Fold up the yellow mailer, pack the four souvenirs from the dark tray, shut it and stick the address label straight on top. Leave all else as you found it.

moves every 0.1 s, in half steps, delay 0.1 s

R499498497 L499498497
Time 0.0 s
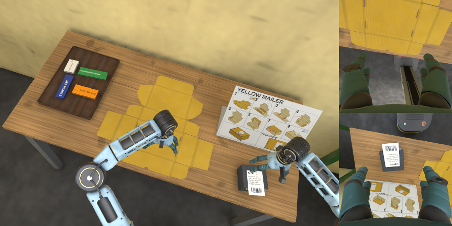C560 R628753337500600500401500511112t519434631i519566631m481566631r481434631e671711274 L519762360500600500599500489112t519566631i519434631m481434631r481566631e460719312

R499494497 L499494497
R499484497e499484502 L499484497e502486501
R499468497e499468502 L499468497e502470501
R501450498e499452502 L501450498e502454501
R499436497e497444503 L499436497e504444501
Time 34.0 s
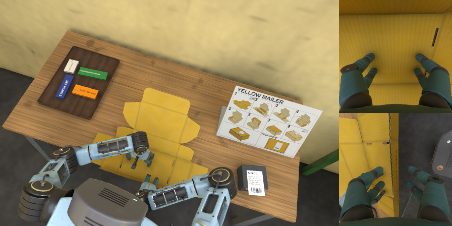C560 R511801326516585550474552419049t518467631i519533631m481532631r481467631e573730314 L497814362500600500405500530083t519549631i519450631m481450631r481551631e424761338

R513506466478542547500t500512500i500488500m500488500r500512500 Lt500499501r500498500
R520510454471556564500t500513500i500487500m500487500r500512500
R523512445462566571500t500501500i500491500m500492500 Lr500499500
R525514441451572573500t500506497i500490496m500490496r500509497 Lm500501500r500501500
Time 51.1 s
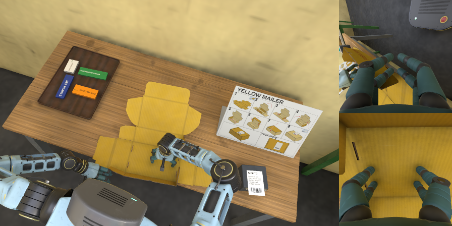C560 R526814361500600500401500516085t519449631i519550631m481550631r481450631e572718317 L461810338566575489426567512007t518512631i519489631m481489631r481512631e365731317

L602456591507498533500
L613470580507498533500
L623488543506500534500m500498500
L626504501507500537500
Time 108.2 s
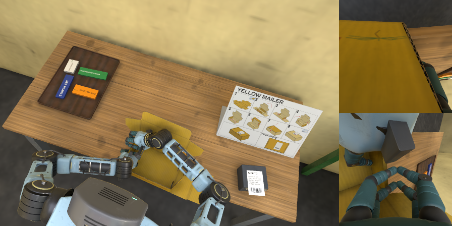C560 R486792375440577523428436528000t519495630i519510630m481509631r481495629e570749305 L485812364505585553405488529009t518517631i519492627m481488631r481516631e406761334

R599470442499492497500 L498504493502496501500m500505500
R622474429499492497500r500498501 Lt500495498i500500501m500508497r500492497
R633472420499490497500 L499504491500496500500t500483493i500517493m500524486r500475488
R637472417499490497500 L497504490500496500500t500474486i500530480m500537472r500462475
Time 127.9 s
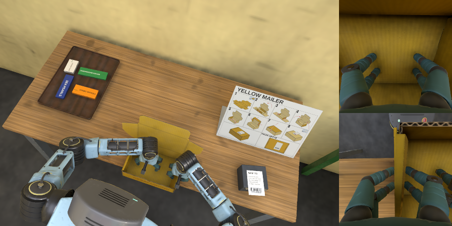C560 R544809341500600500404500529006t519497626i519519628m481519628r481497626e587754279 L507814357500600500404500529076t519546631i519453631m481457631r481548632e432752346

Rt500521488i500473487m500473487r500529479
hold
hold
hold
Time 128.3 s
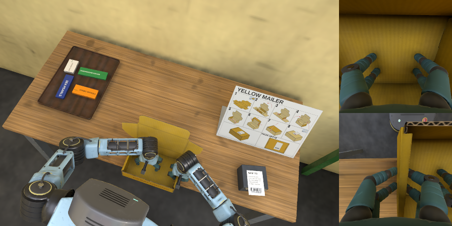C560 R545809341500600500404500529003t519499627i519518628m481518628r481499626e587754278 L507814357500600500404500529077t519546631i519453631m481457631r481548632e432752346

hold
R493504502t500517490i500474488m500474488r500526480
R493510502t500512494i500483493m500483493r500520487
R493516502t500509496i500489496m500488496r500515491
R493522502t500506498i500493498m500493498r500512494
Rt500504498i500495499m500495499r500509495
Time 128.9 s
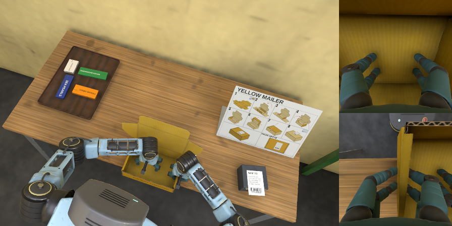C560 R545809341500600501404500529003t519499627i519519628m481518628r481499626e587754278 L507814357500600501404500529077t518546631i519453631m481457631r481548632e432752346

R493520502498500499500t500505498r500507497
Rt500504498i500496499m500495499r500506497
Ri500497500m500496499r500505498
R493510502t500503499m500497499
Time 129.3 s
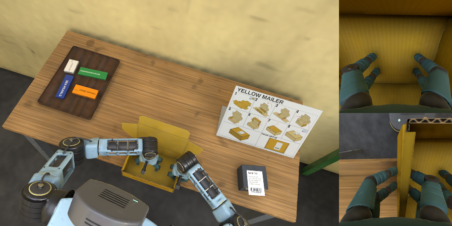C560 R545811341500600501404500529005t519499628i519520628m481519629r481498627e587754278 L507814357500600500404500529077t518546631i519453631m481457631r481549632e432752346

Ri500498500m500498500r500504498
Rt500510495i500486495m500487495r500514492 L494498500
Rt500519488i500472486m500472486r500526480 L491466501
R493504502t500521485i500468482m500468482r500530476 L489426502
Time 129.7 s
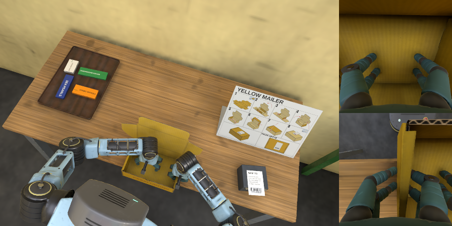C560 R545811341500600500404500529005t519498628i519519629m481519629r481498627e587755278 L507814357500600500404500529078t518546631i519453631m481457631r481549632e432752346

R496502499i500468482m500468482 L487388501t500502500i500498500m500496500r500501500
L487380501
R497500497r500528477 L489400500
L493440502
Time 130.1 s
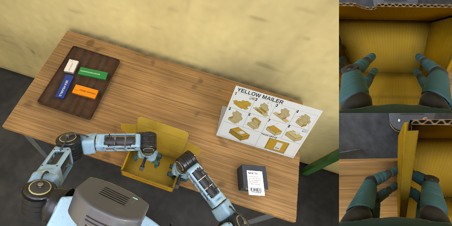C560 R544811342500600500404500528003t519500627i519519629m481519628r481500626e587755278 L506800357501600500404500529082t518549632i519451631m481451631r481549632e429749349

L496472500
hold
hold
hold
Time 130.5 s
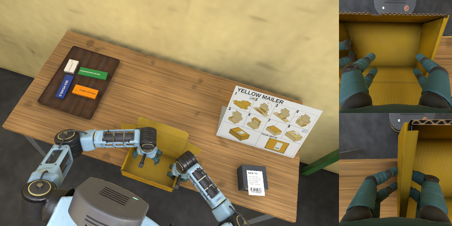C560 R544811342500600500404500529003t519500627i519519629m481519628r481500626e587755278 L505792357500600500404500529083t518550632i519450631m481450631r481549632e429746350

R498498499500500500500 L473474498
L444452502500498500500e449474515
R497496503 L396448507e402464516
R493496508 L359464515e366462504
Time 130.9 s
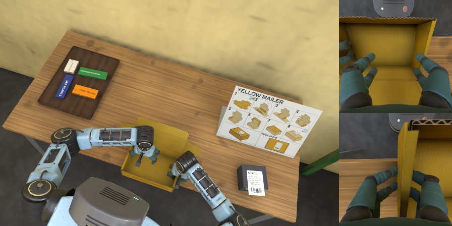C560 R544811342499600500404499529003t519500627i519519629m481519628r481500626e587755278 L500788358500600500404500528083t518550632i519450631m481450631r481549632e426745351

R488496521t500519487i500467481 L332480519
R481498533 L322488524497496501500
R475500548 L327494537497480501500
R473500558 L341498551499460502500
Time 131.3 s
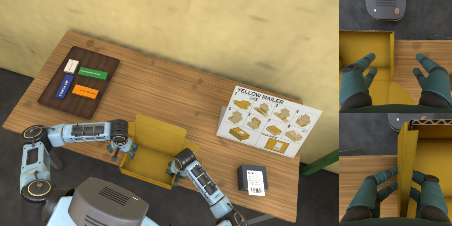C560 R542811346499600500404499529003t519500627i519519629m481519628r481500626e585755281 L474784361501600501404501527083t518550632i519450631m481450631r481549632e402739349

R470500566 L378506571499432504500
R469498570 L417510584499410502500
R467498569 L448516591499394502500
R469498570 L462516595499388502500
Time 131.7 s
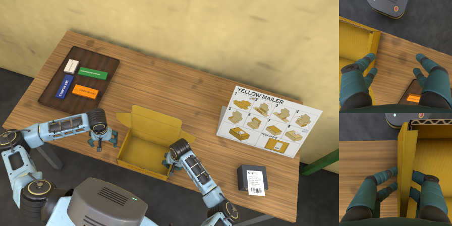C560 R537811356500600500404500529003t519500627i519519629m481519628r481500626e578756290 L455785372501600500401501489083t518550632i519450631m481450631r481549632e385734342

R469498570503498499500 L468516595499388502500
R466498571 L468516595502388501500
R466498571 L469516593502388501500e526506516
R467498569 L469516593504388501500e531506518
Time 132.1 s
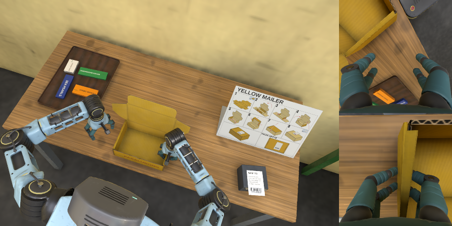C560 R532811368500600500404500528003t519500627i519519629m481519628r481500626e570754300 L449788388500600499426500432083t518550632i519450631m481450631r481549632e387735342

R469498570 L471516594502388501500e537506521
R470498568 L471516592502390501500e543508523
R470498566 L476514581502404501500e541504522
R473498560 L479510565504422501500e536504518
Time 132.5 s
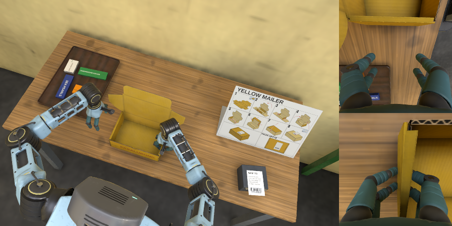C560 R526811380500600500404500528003t519500627i519519629m481519628r481500626e559750309 L444791403501600498480499402083t518550632i519450631m481450631r481549632e392736346

R481498540t500518487r500527478 L489506539504450501500
R490498520 L495502518
hold
R501498498500500500500
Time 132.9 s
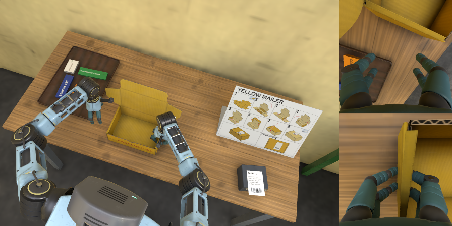C560 R523811387500600500404500528003t519500627i519519629m481519628r481500626e550746315 L441792410500600499508499400083t518550632i519450631m481450631r481549632e397737348

R501498496
hold
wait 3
R502498494 L503496497
hold
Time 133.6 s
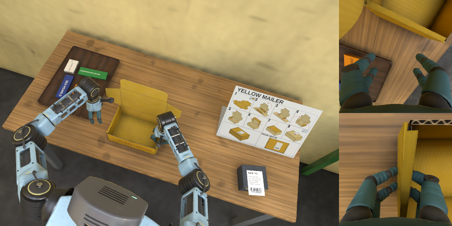C560 R523811387500600500404500527003t519500627i519519629m481519628r481500626e550745315 L442792410500600500508500400083t518550632i519450631m481450631r481549632e397737348

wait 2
L501498496
hold
Rt500518488i500467480m500468481r500527479
Rt500509495i500482492m500482493r500515491 Lt500496500i500504500m500504500r500497500
Rt500500499i500500501m500500501r500500499
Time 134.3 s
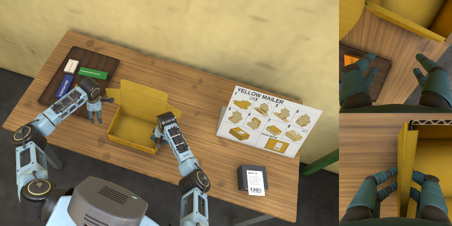C560 R523811387500600500404500528003t519500627i519519629m481519628r481500626e550746315 L442792410500600500508500400083t518550632i519450631m481450631r481549632e397737348

Rt500498500i500502500m500502500r500498500 Li500504500
Rt500496500i500504500m500504500r500496500 Lt500496500i500504500m500504500r500496500
Rt500483502i500511501m500511501r500484502 Li500504500m500504500
Rt500469502i500523501m500523501r500470503 Lr500496500
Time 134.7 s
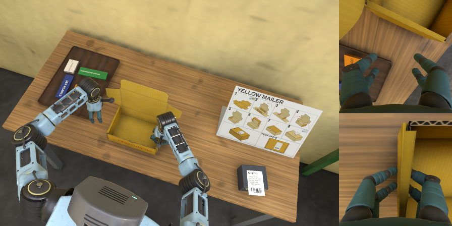C560 R523811387500600500404500528010t519496628i519522629m481522629r481496627e550746315 L442792410500600500508500400074t518545631i519455631m481455631r481546632e397737348

Rt500474503i500518502m500518502r500474504 Lt500493500i500511500m500511500r500489500
Ri500509501m500509501 Lt500499500i500501500m500501500r500498500
Ri500498500m500499500r500492501 Lt500492499i500512499m500512499r500489499
R501498496i500493500m500493500 Lt500503500i500496500m500496500r500504500
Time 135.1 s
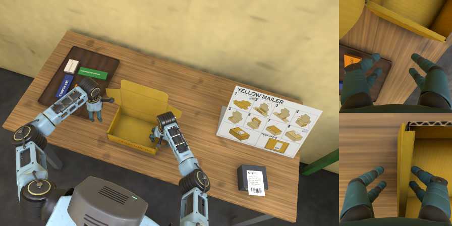C560 R523811387500600500404500528055t519468631i519540631m481539631r481470631e550746315 L442792410500600500508500400063t518540632i519461631m481461632r481539632e397737348

Rt500499500m500494500
Lr500506500
hold
Rr500499500
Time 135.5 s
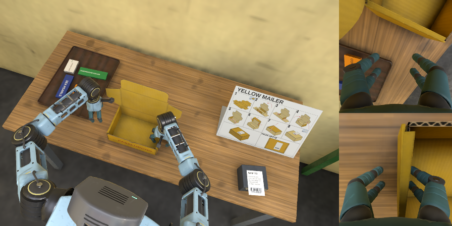C560 R523811386500600500404500528050t519467631i519533631m481533631r481468631e550746315 L442792410500600500508500400069t518543632i519458631m481458632r481542631e397737348

hold
hold
R501496496
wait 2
R501496498
R501476498
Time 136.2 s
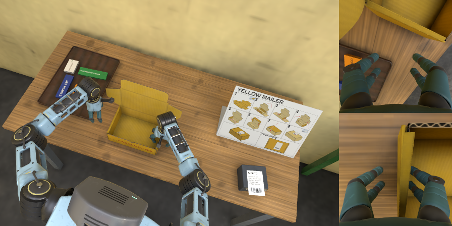C560 R523810386500600500404500528050t519467631i519533631m481533631r481467631e550746315 L442792410500600500508500400069t518543632i519458631m481457632r481543631e397737348

R501438498
R504400495
R508374490
R527376470
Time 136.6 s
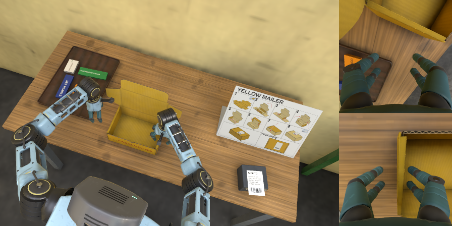C560 R523800387500600500404500528050t519467631i519533631m481533631r481467631e553744315 L442792410500600500508500400069t518543632i519458631m481457632r481543631e397737348

R557402434
R590432400
R610458375e637508411
R616472360e649484396
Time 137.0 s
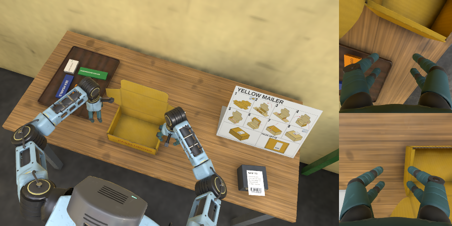C560 R532785377500600501404499528050t519467631i519533631m481533631r481467631e565744311 L442792410500600500508500400069t518543632i519458631m481457632r481543631e397737348

R612478352e641472383
R606480346e623470369
R602480344
R601480344
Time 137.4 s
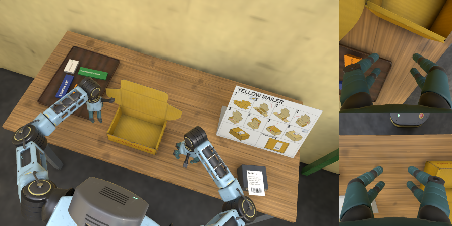C560 R551781354500600502404499528050t519467631i519533631m481533631r481467631e589742292 L442792410500600500508500400069t518543632i519458631m481457632r481543631e397737348

R601480344496502500500
R601480344
R599478343
R589480356496502499500
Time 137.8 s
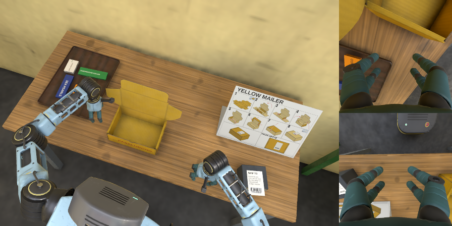C560 R568778329500600502404499529050t519467631i519533631m481533631r481467631e604732265 L442792410500600500508500400069t518543632i519458631m481457632r481543631e397737348

R575482377
R555486412
R533490448
hold
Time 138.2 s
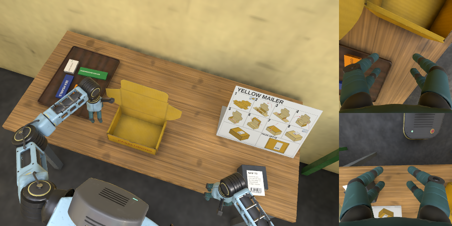C560 R580776311500600501404500529050t519467631i519533631m481533631r481467631e606707241 L442792410500600500508500400069t518543632i519458631m481457632r481543631e397737348

hold
hold
hold
hold
hold
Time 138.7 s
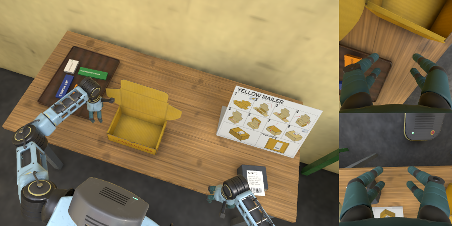C560 R581775309500600500404500529050t519467631i519533631m481533631r481467631e604703238 L442792410500600500508500400069t518543632i519458631m481457632r481543631e397737348

hold
R496500499 L496500499
hold
hold
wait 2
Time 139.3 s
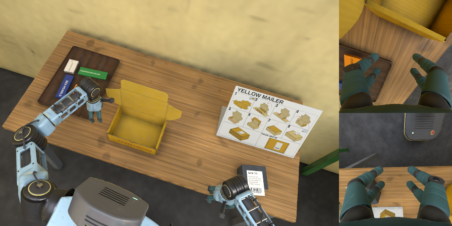C560 R581776309500600500404500529050t519467631i519533631m481533631r481467631e605703238 L442792410500600500508500400069t518543632i519458631m481457632r481543631e397737348

hold
B501501500
B501503499
B502505498
B503506497
B504507497
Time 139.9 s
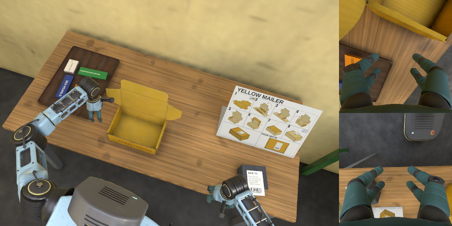C560 R580776309500600500404500530050t519467631i519533631m481533631r481467631e604703239 L442792411500600500508500400069t518543632i519458631m481457632r481543631e396737349

B504508497
B504509496
B504509496
B505509496
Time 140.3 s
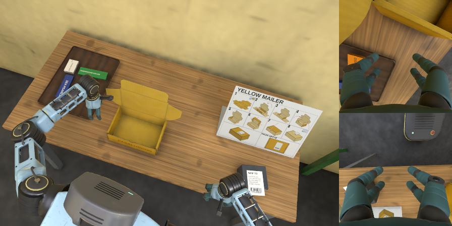C560 R578776311500600500405500530050t519467631i519533631m481533631r481467631e601703240 L440792414500600500507500400069t518543632i519458631m481457632r481543631e394737352

B505509496
B505509496
B504509496
B504509497
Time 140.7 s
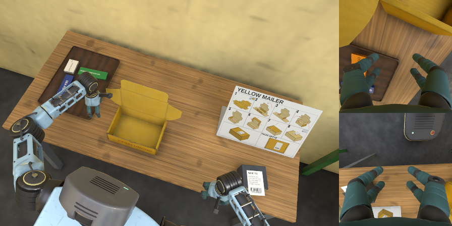C560 R575776313500600500405500532050t519467631i519533631m481533631r481467631e598703242 L439792417500600500506500400069t518543632i519458631m481457632r481543631e392737356

B503508497
B503506497
B502504498
B502503499
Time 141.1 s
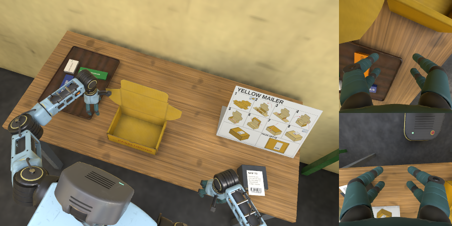C560 R573775314500600500405500532050t519467631i519533631m481533631r481467631e595703243 L438792420500600500505500400069t518543632i519458631m481457632r481543631e391737359

hold
hold
B500501500
hold
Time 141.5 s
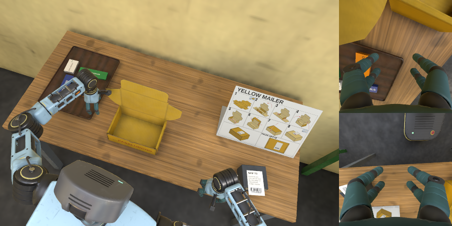C560 R573776315500600500405500533050t519467631i519533631m481533631r481467631e594703243 L438792421500600500505500400069t518543632i519458631m481457632r481543631e390737360

hold
B501501499
B501502499
B501502499
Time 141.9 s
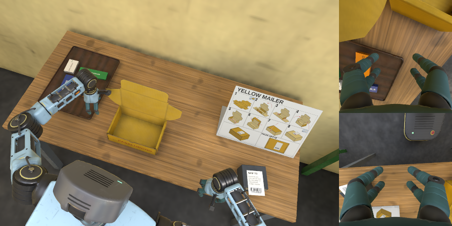C560 R572775315500600500406500533050t519467631i519533631m481533631r481467631e594703243 L437792421500600500505500400069t518543632i519458631m481457632r481543631e390737360

B501502499
B502503499
B502503499
B501503498
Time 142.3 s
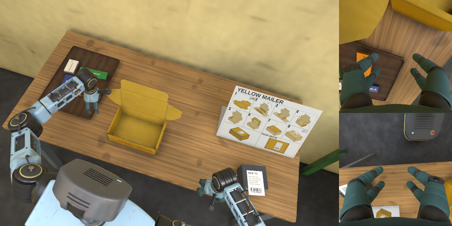C560 R572776315500600500406500533050t519467631i519533631m481533631r481467631e593703244 L437792422500600500504500400069t518543632i519458631m481457632r481543631e390737361

B501503498
B502504498
B502504499
B502504499
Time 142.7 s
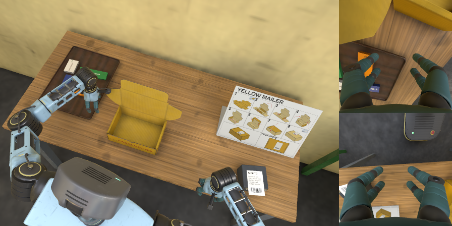C560 R571776316500600500406500534050t519467631i519533631m481533631r481467631e592703244 L437792423500600500504500400069t518543632i519458631m481457632r481543631e389737363

B502504498
B502505498
B502505498
B503505498
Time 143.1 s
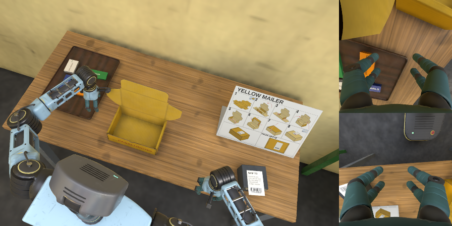C560 R570776317500600500406500534050t519467631i519533631m481533631r481467631e590703245 L436792425500600500503500400069t518543632i519458631m481457632r481543631e388737365

B503505498
B502505498
B502505498
B503505498
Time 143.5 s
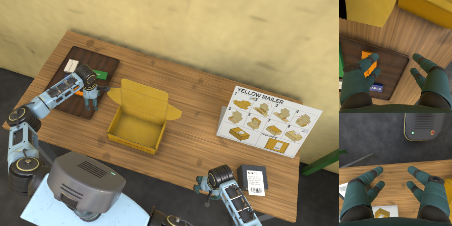C560 R568776318500600500406500534050t519467631i519533631m481533631r481467631e588703246 L435792427500600500503500400069t518543632i519458631m481457632r481543631e387737367

B503505498
B502505497
B502505497
B503505498
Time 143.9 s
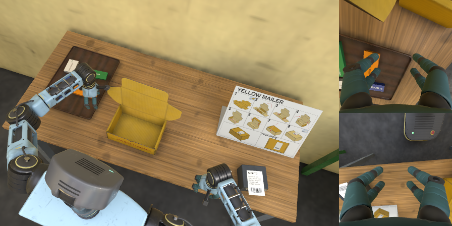C560 R567776319500600500406500535050t519467631i519533631m481533631r481467631e587703247 L435792428500600500502500400069t518543632i519458631m481457632r481543631e386737369

B503505498
B502505498
B502505498
B502505498
